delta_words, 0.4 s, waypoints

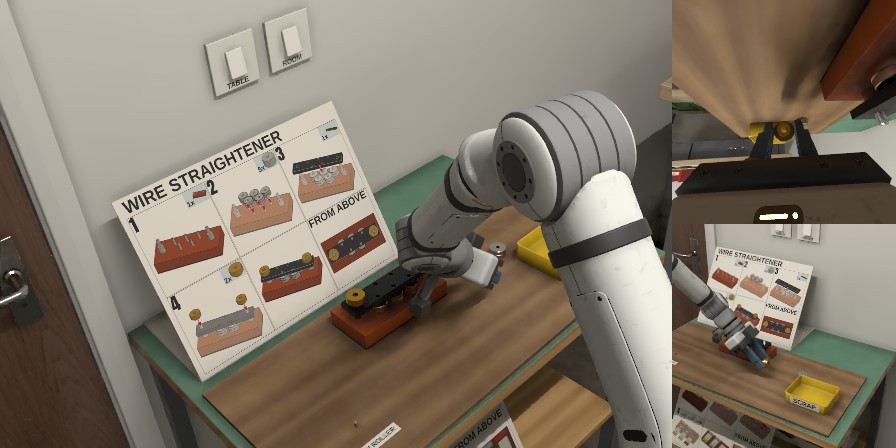R 161 760 921, 46 71 54, -76 0 65, 29. Camera 825, -6 57 82, 100 10 0

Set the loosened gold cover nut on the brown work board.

R down 32 tipaway 0 close 9
